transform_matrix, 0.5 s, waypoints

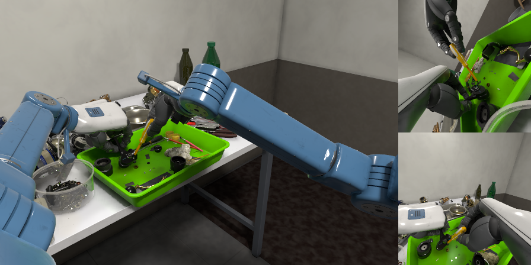R 831 -209 142, 53 21 -82, 66 -71 25, 0, tips 21 52 177, 33 80 178, 8 65 173, -14 61 80, -31 59 72. L 959 -167 51, 39 -38 -84, 19 93 -32, 0, tips 24 -53 176, 25 -80 177, 9 -64 89, -14 -61 79, -31 -59 73. Camera 205 203 492, 66 -61 -44, -68 -74 0
right matrix: 0.537 0.655 0.532 0.831 0.669 -0.715 0.206 -0.209 0.515 0.245 -0.821 0.142; gripper: 0.000; thumb: 0.021 0.052 0.177; index: 0.033 0.080 0.178; middle: 0.008 0.065 0.173; ring: -0.014 0.061 0.080; little: -0.031 0.059 0.072
left matrix: -0.900 0.194 0.391 0.959 0.036 0.926 -0.376 -0.167 -0.435 -0.324 -0.840 0.051; gripper: 0.000; thumb: 0.024 -0.053 0.176; index: 0.025 -0.080 0.177; middle: 0.009 -0.064 0.089; ring: -0.014 -0.061 0.079; little: -0.031 -0.059 0.073

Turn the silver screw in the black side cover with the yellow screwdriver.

right matrix: 0.803 0.249 0.542 0.828 0.208 -0.968 0.137 -0.205 0.559 0.003 -0.829 0.137; thumb: 0.026 0.074 0.169; index: 0.029 0.061 0.170; middle: 0.008 0.064 0.172; ring: -0.015 0.060 0.080
left matrix: -0.900 0.184 0.395 0.959 0.028 0.929 -0.369 -0.167 -0.435 -0.321 -0.841 0.045; thumb: 0.028 -0.076 0.168; index: 0.028 -0.054 0.166; middle: 0.009 -0.065 0.089; ring: -0.015 -0.061 0.079
